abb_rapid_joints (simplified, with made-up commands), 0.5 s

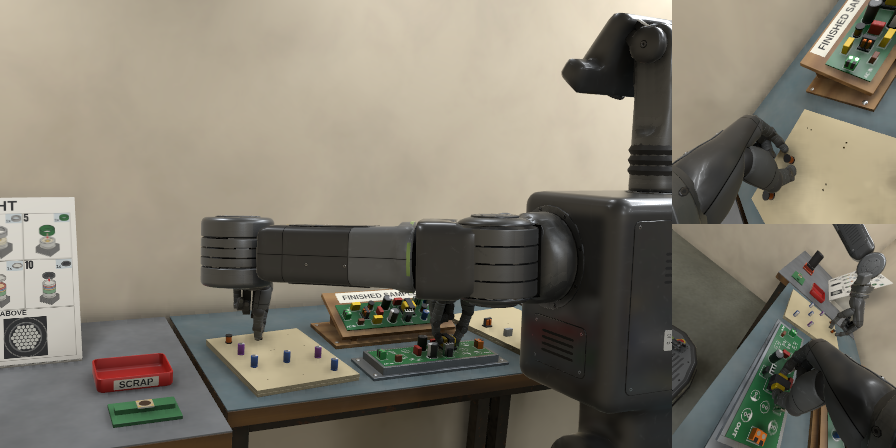R joints 92 29 -97 97 104 -47 -30, 452 13 848, 0 1 -100, 1 100 1, 10, tips 15 30 124, 15 65 125, 7 45 63, -10 42 56, -22 42 51. L joints 88 55 -93 76 89 -43 -2, 617 330 830, -1 0 -100, -92 40 0, 11, tips 15 -29 124, 16 -66 126, 6 -43 74, -10 -41 66, -22 -39 59. Torso joints 232. Camera -658 727 1301, 90 -38 -19, -38 -92 6
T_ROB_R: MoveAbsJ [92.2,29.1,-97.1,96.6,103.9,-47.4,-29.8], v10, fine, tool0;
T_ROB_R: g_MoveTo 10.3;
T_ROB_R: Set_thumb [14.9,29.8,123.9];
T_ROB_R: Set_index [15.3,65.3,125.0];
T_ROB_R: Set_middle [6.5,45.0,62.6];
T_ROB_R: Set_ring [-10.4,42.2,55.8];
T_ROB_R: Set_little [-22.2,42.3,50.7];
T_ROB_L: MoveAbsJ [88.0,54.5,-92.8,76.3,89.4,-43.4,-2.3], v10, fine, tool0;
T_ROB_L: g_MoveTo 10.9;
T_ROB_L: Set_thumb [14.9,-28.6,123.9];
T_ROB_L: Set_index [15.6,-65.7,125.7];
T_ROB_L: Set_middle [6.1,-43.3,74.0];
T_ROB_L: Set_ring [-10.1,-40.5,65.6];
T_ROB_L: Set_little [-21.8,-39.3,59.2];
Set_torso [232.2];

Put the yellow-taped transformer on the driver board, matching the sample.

T_ROB_R: MoveAbsJ [91.7,29.0,-97.2,96.2,103.6,-47.1,-30.1], v10, fine, tool0;
T_ROB_R: g_MoveTo 0.0;
T_ROB_R: Set_thumb [16.1,45.3,119.5];
T_ROB_R: Set_index [17.5,50.2,120.4];
T_ROB_R: Set_middle [6.5,45.2,63.3];
T_ROB_R: Set_ring [-10.7,42.4,55.7];
T_ROB_R: Set_little [-21.8,42.3,50.5];
T_ROB_L: MoveAbsJ [87.8,54.4,-92.8,76.1,89.3,-43.2,-2.4], v10, fine, tool0;
T_ROB_L: g_MoveTo 10.8;
T_ROB_L: Set_thumb [14.8,-28.8,123.9];
T_ROB_L: Set_index [15.4,-65.9,125.7];
T_ROB_L: Set_middle [5.8,-43.9,73.9];
T_ROB_L: Set_ring [-10.1,-40.4,65.1];
T_ROB_L: Set_little [-21.5,-39.3,59.2];
